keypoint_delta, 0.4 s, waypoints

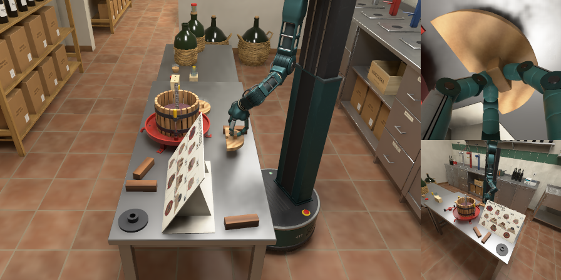R 128 892 1361, -18 98 -1, 51 9 -86, 8, tips 0 -5 152, 22 12 152, -6 4 152. Base. Camera 982, 1 57 82, 100 -2 0

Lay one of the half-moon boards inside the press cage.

R495492501504501493496500507t500516490i481489490m518490487 B500500500
